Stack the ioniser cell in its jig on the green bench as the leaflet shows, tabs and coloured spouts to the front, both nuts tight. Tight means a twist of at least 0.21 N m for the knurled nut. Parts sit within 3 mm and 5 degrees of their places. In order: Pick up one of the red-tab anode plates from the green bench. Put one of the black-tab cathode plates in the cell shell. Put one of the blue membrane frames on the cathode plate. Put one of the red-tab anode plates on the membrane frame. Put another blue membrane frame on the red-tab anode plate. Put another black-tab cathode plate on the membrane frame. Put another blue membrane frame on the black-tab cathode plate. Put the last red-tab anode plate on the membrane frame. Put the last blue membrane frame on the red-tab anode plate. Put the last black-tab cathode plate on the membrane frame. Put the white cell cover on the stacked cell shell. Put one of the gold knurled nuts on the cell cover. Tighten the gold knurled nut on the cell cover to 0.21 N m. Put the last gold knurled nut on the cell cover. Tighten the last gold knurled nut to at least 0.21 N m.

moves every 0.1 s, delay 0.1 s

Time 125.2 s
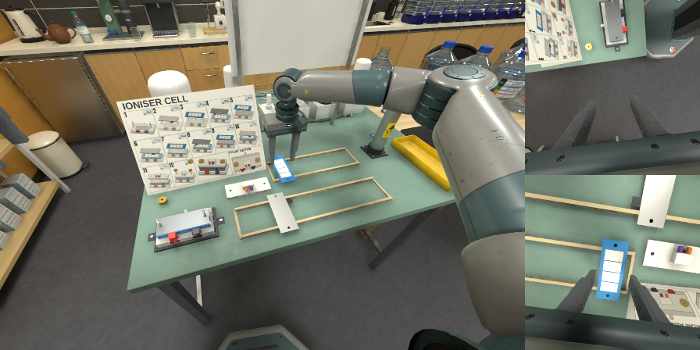C546 R513620386500600501404500472065e586541343 L382556318500600500529500404066e338516251

R503523500
R502521500
R502516499
R501509499
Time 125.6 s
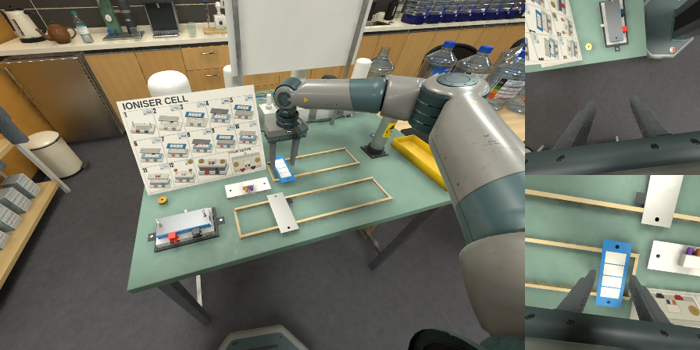C546 R513626386500600499404500472065e586545343 L382556318500600500529500404066e338516251

R501504499
hold
hold
R501500499
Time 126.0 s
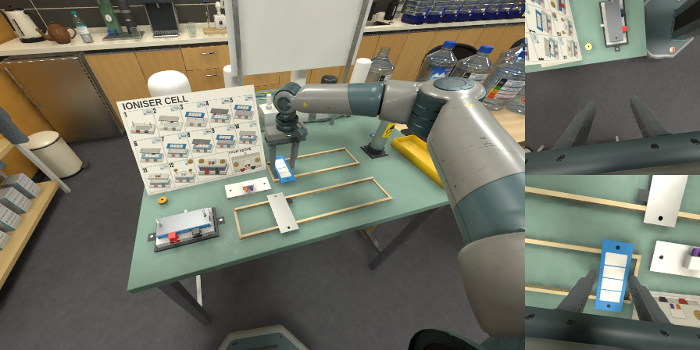C546 R513628386500600500404500472065e586546343 L382556318500600500529500404066e338516251

hold
R501499499500500500479
R501499499
hold
hold
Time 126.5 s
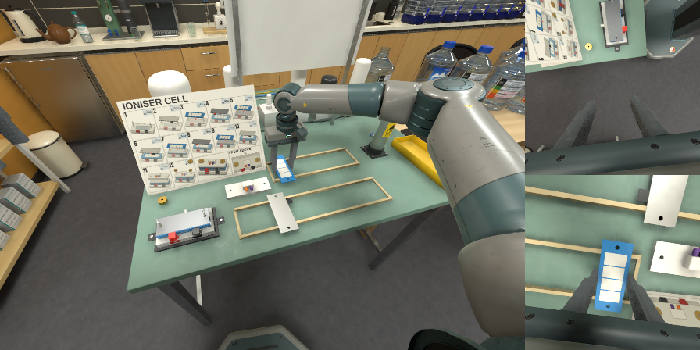C546 R513628386500600499404500472055e586546343 L382556318500600500529500404066e338516251

R501497499
R501489499500501500500
R500477498500504500500
R496462493500513500500e497476499
R491450486500522500500
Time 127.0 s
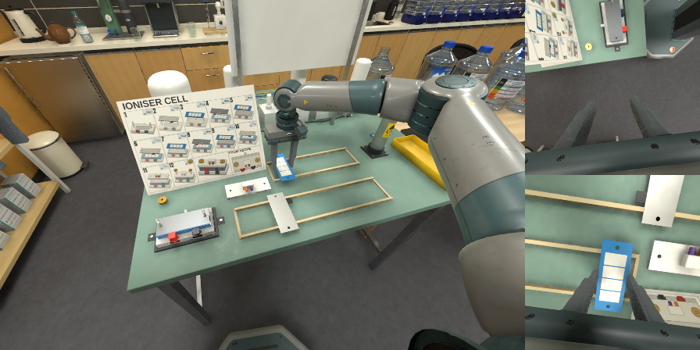C546 R513625386500600499404500474055e586545343 L382556318500600500529500404066e338516250

R481449472500530500500
R472456459500534500500
R464470448500534500500
R460483441499532500500
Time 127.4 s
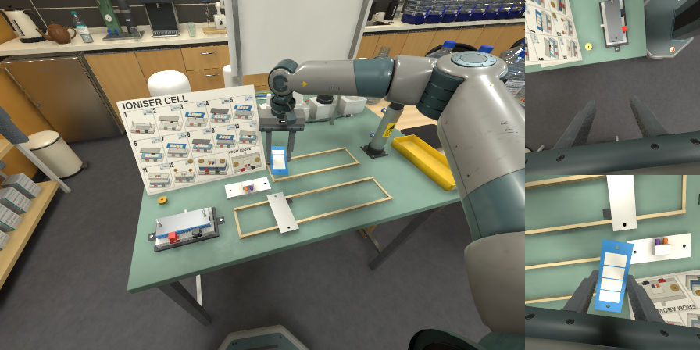C546 R507611378500600500400500503055e585535342 L382556318500600500529500404066e338516251

R457492439499531500500
R454496438499530500500
R451498441499530500500e459488506
R448498442499530500500e453486505
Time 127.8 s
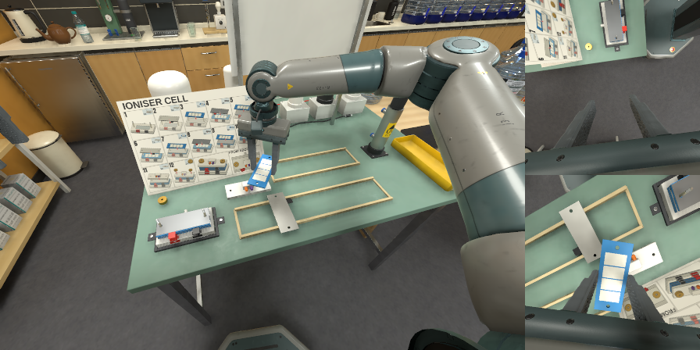C546 R492608358501600500408501539055e575529344 L382556318500600500529500404066e338516251

R444498446500530501500
R441498449500530501500
R438498454500530501500
R436498458500530501500
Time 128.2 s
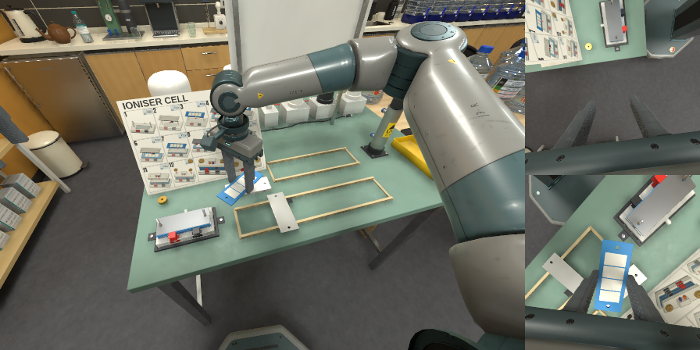C546 R475607342501600500424500565055e558525345 L382555318500600500529500404066e339516251

R434498461500530500500
R432498463500530500500e428493491
R433500465500531501500e429494488
R437502468500530501500e434497486
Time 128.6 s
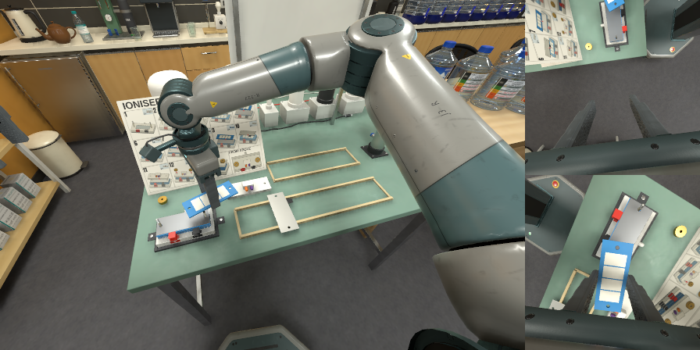C546 R457607332501600500445501584055e542523343 L382555318500600500529500404066e339516251

R450507474500525501500e448502488
R465510482500519501500e462505491
R480509490
hold
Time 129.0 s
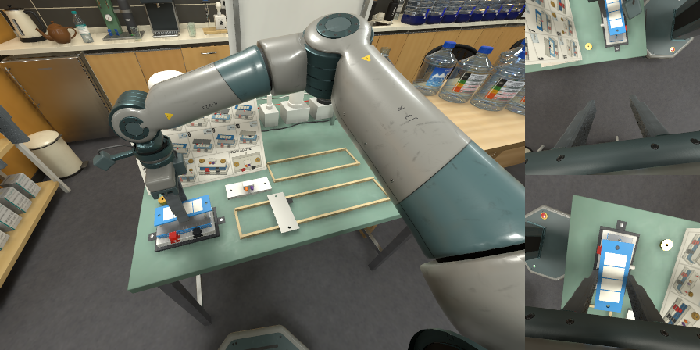C545 R442609325501600499469501595055e525522340 L383556318500600500529500404066e339516251

hold
R500500498
hold
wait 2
R501500500501501500500
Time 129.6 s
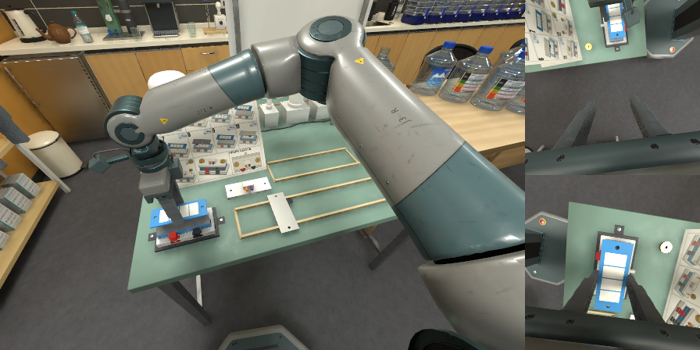C545 R440611324500600499471501596055e522523339 L382556318500600500529500404066e339516251

R501502501
R501504501
R501506500
R501507500
R501507500498500500500
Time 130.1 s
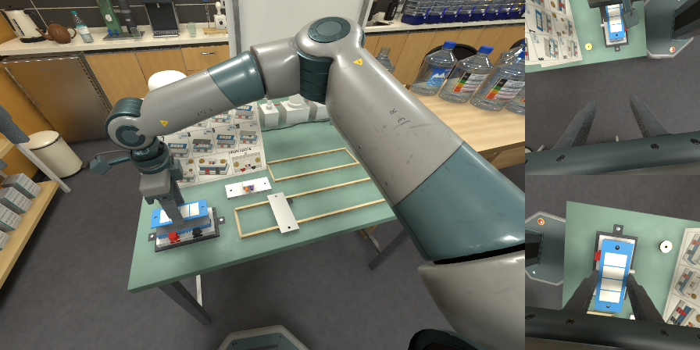C545 R440612325500600500472500596055e522524339 L382556318500600500529500404066e339516251

R500506500494500499500
R500505500491500498500
R500505501490500498500
R501506501492500498500
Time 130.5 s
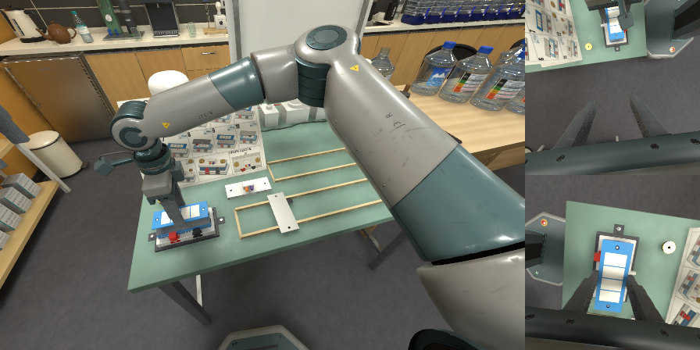C545 R440614325501600494472506596055e521528340 L382556318500600500529500404066e339516251

R501506501
R501507501
R501507501502500500500
R501507500504500501500
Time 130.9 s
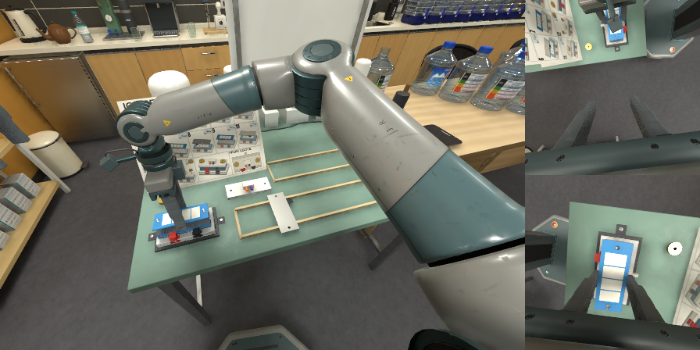C545 R440616325503599488472512595055e521531341 L382556318500600500529500404066e339516251

R501506500506500502500
R501506499507500502500
R501505499508500502500
R501505499508500502500
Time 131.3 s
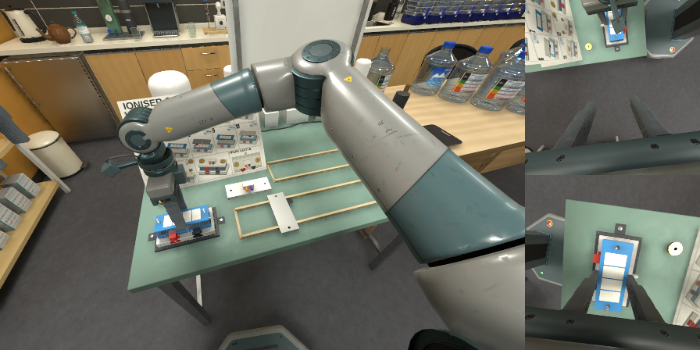C545 R440618325502600493472508596055e521530340 L382556318500600500529500404066e339516251

R501505498506500502500
R501506498504500501500
hold
R501503499
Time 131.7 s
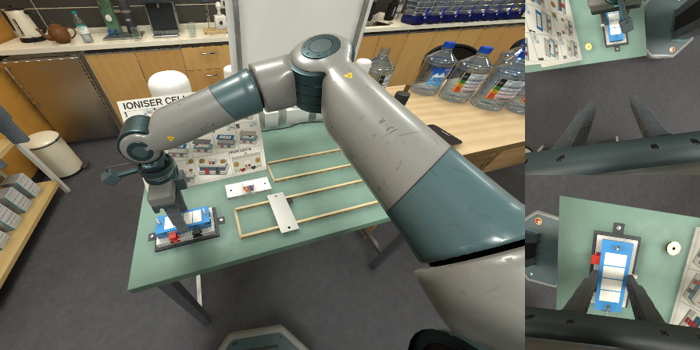C545 R440620325500600500472500596055e521529340 L382556318500600500529500404066e339516251

hold
hold
hold
hold
R502500499500500500510
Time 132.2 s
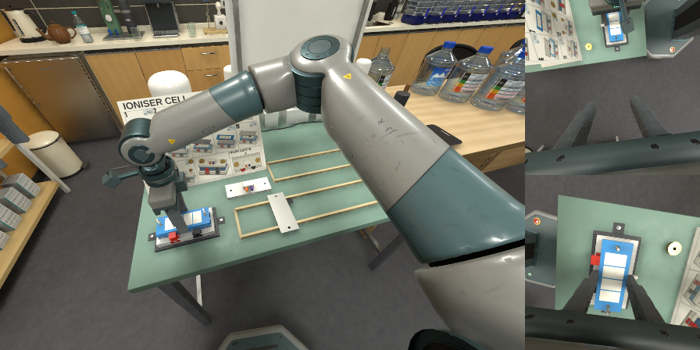C545 R440621325500600500472500596055e521529340 L382556318500600500529500404066e339516251

hold
hold
hold
R501495499
R501486499501497500500
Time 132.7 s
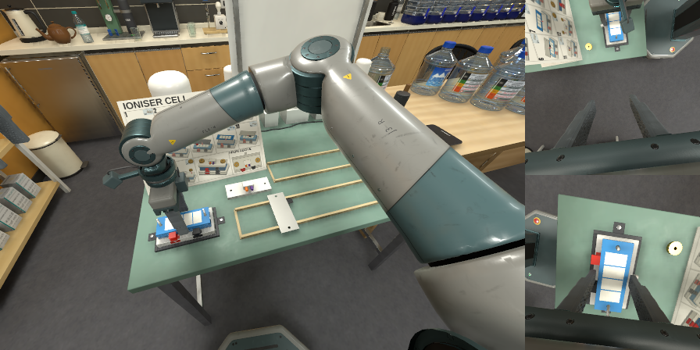C546 R440621325500600500472500596065e521529340 L382556318500600500529500404066e339516251

R507475500501490500500
R521468503500477500500
R539468507500465500500
R557477510500457500500
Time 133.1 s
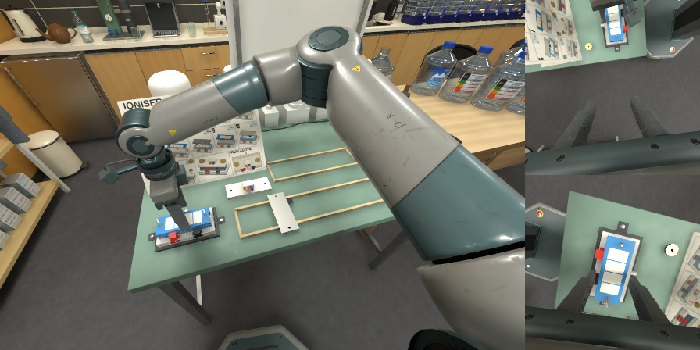C545 R443615325500600501460499592065e523526340 L383556318500600500529500404066e339516251

R570489512500454500500e568499513
R576498513500454499500e573502511
R579504513500455499500
R579507513500456499500
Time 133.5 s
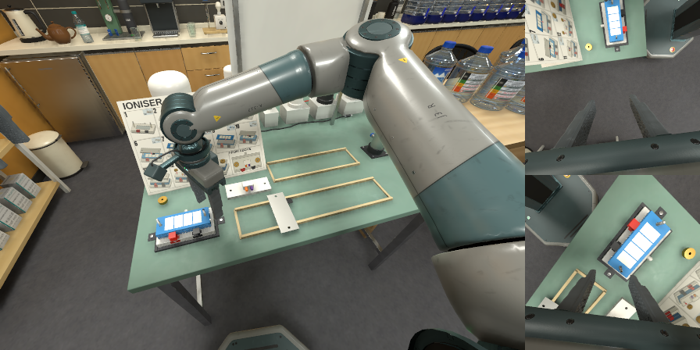C546 R466611330499600501419499559065e548525344 L382556318500600500529500404066e339516251

R579508513500457499500
R579508513500457499500
R579508513500457499500e577512491
R577509513500456499500e575512487
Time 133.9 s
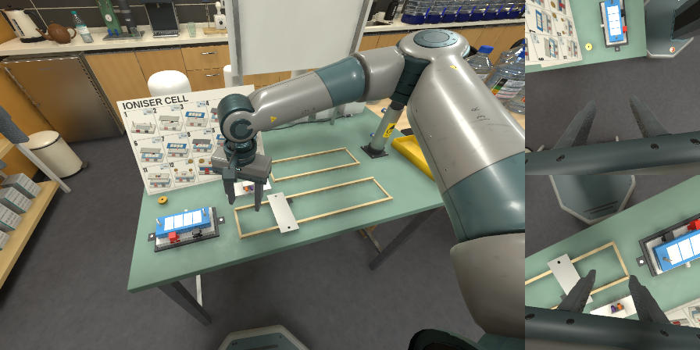C546 R486613334499600501403499523065e566528345 L382556318500600500529500404066e338516251

R571510511500458499500e568511484
R556513509500465499500
R539514505500475499500
R522510503500485499500
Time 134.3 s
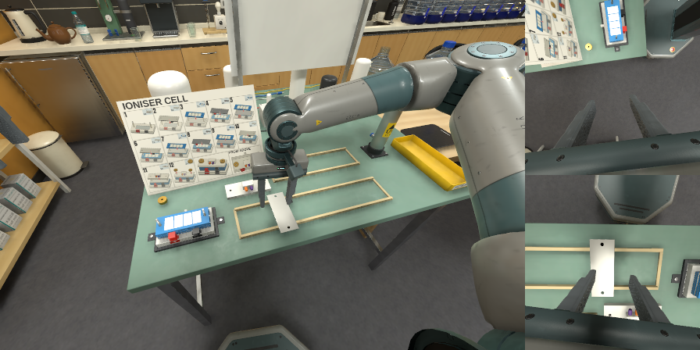C545 R507617338499600500402499478065e591532340 L382555318500600500529500404066e338516251

R511506501
hold
hold
hold
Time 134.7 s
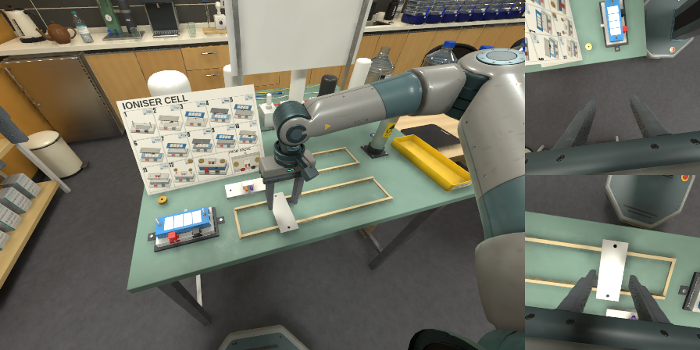C546 R510619338500600500404500472065e593533339 L382555318500600500529500404066e338516251

R502507500
R503514500
R503521500
R503523501
R502521500500500500500
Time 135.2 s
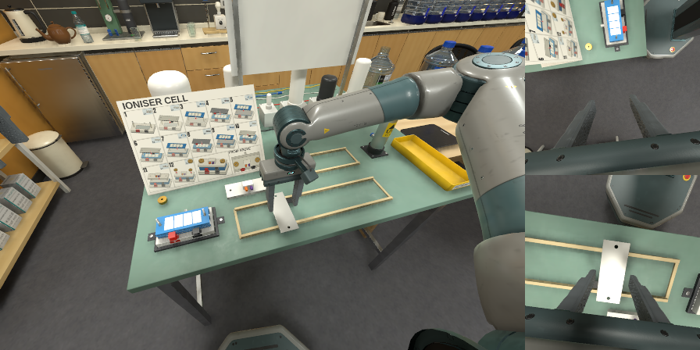C546 R510623338500600500404500472065e593537340 L382555318500600500529500404066e338516251

R501516500
R501510499
R501505499
hold
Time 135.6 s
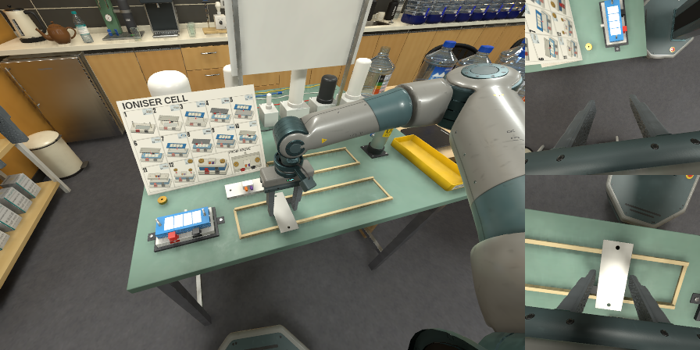C546 R511628338500600500404500472065e593540340 L382555318500600500529500404066e338516251

hold
hold
R501499499500500500479
hold
hold
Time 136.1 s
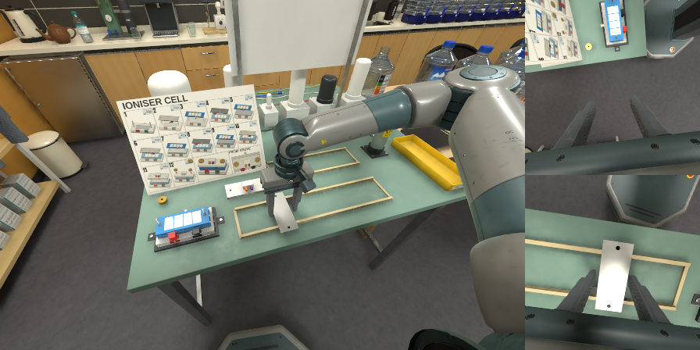C546 R511628338500600500404500472056e593540340 L382555318500600500529500404066e338516251

hold
R501498500
R501489499500502500500
R499478499500506500500
R494463498500515500500e496474498
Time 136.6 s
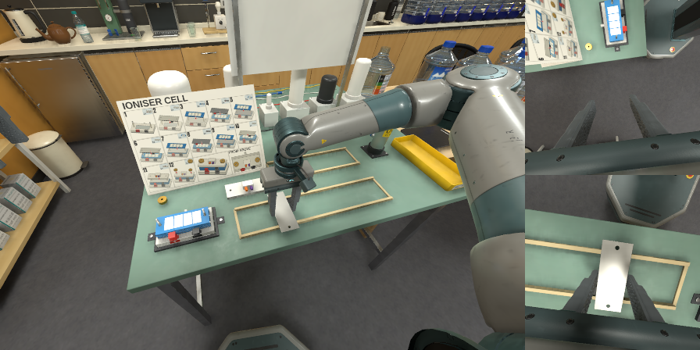C546 R511626338500600500404500474055e593538340 L382555318500600500529500404066e338516251

R486452496500526500500
R473451494500535500500
R459456491500540500500
R445470488500542500500
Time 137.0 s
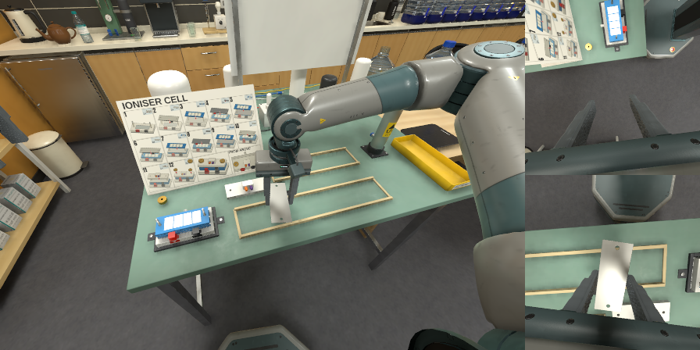C545 R504613337500600500400500504055e587528341 L382555318500600500529500404066e338516251

R434481486500541500500e430480512
R429490485500540500500
R426494485501538501500
R426496484501538501500
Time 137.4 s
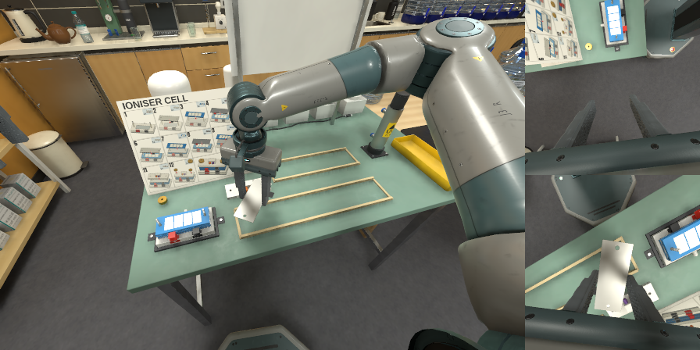C546 R484608333501600500411501545055e566523344 L382556318500600500529500404066e339516251

R425497484501538501500
R425498484501538501500e423494495
R426498484500538501500e424495491
R428500485501538501500
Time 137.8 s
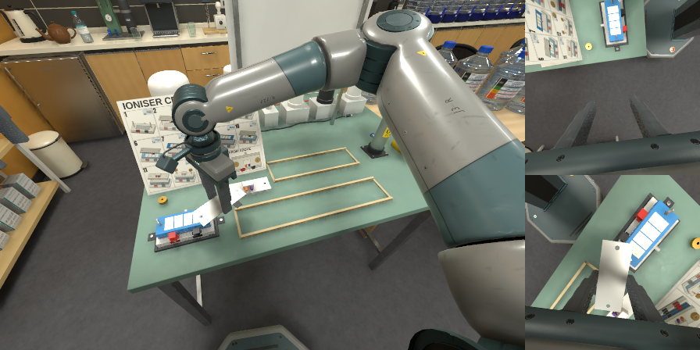C546 R461608329502600500435501576055e542521343 L382556318500600500529500404066e339516251

R433501486501538501500
R446506488501532501500
R462509492501524501500
R479509495501514501500
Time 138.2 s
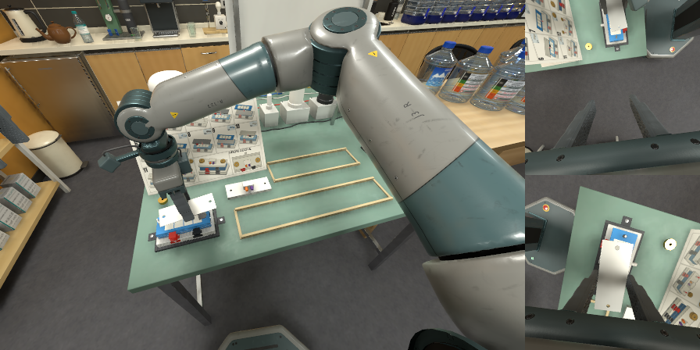C545 R443609325502600500466501594055e524521339 L382556318500600500529500404066e339516251

R491505498500507501500
R497502499500503501500
R500500499
hold
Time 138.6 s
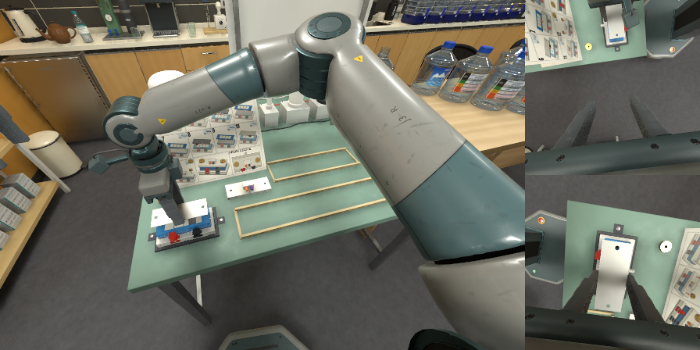C546 R440611325501600500472500596055e521522338 L383556318500600500529500404066e339516251

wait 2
R501501499
R501502499500500501500
R500505499
R500506500
